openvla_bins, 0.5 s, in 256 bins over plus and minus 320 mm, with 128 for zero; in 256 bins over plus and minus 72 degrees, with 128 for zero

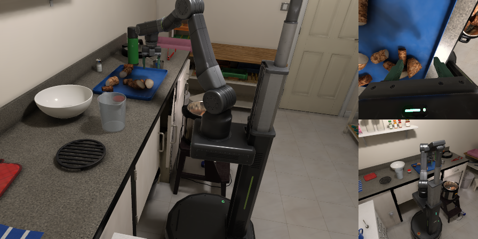R -169 -319 1607, -6 86 50, 98 -4 18, 73. Base. Camera 1640, 6 -86 -50

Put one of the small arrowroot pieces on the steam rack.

106 136 125 128 126 126 156 128 128 128
